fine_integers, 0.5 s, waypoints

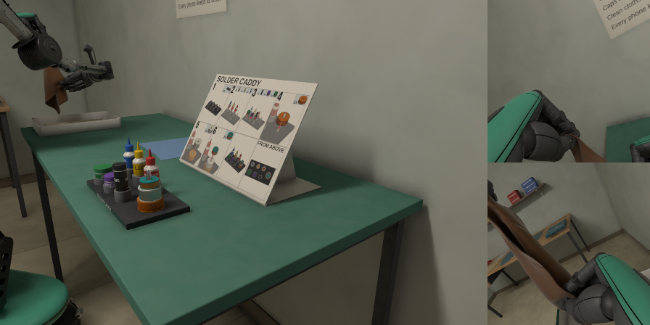R 495 -75 205, -45 82 -36, 87 50 4, 0, tips 14 42 124, 21 51 126, 3 47 125, -13 47 122, -27 49 110. L 504 -9 389, 46 -38 -81, -79 25 -56, 0, tips 11 -44 124, 21 -49 125, 4 -51 127, -12 -47 122, -28 -49 109. Base. Camera -794 -1180 334, 93 22 -30, 24 -97 0
49510,-7531,20531,-9795,-17550,-7273,0,1448,4214,12442,2112,5070,12572,259,4660,12518,-1282,4701,12185,-2725,4859,10957,50448,-881,38852,-15878,23431,-8927,0,1121,-4384,12351,2110,-4888,12519,397,-5050,12717,-1226,-4725,12190,-2805,-4933,10912,0,0,0

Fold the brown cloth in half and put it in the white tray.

51092,-11100,22896,-10068,-20005,-7006,0,1951,7740,10511,1887,2904,11486,473,3657,11926,-1281,4749,12186,-2711,4944,10954,49532,-1213,37860,-17907,21591,-8551,23,1936,-7631,10596,1884,-2883,11514,499,-3678,11917,-1225,-4817,12153,-2793,-4963,10910,3,1,12
